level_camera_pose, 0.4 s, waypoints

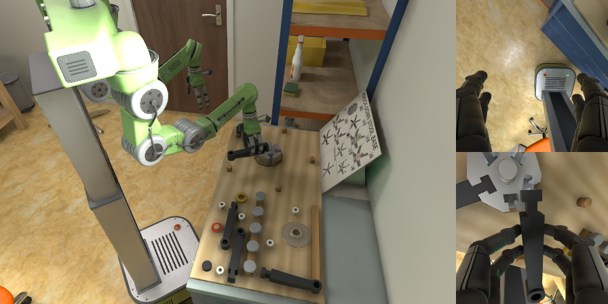R 90 878 922, 11 97 -23, 36 -26 -90, 25, tips 18 -20 146, 18 21 146, -18 20 145, -18 -19 146. L -169 828 1248, 0 100 0, 48 0 -88, 126, tips 18 74 147, 18 -74 147, -18 -74 147, -18 74 147. Base. Camera 991, -1 70 72, 100 2 0
R523719480511597477536474410025t500500500i500500500m500500500r500500500 L458707562500600500548500412126t500500500i500500500m500500500r500500500 B500500500

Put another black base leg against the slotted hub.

R519725485510597477539475411010t500533482i500456473m500458474r500543473
